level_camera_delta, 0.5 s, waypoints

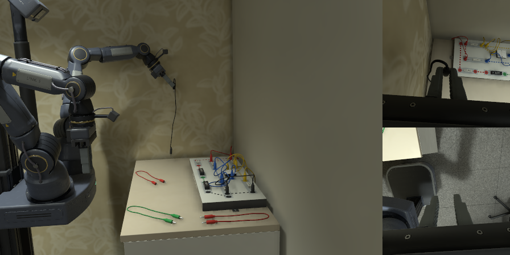R -304 306 993, 0 100 0, 8 0 -100, 25. L -104 154 1878, 64 77 6, 10 0 -100, 11. Base. Camera 1371, -1 20 98, 100 3 0

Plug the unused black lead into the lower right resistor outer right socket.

R500500500 L500500500500500500489
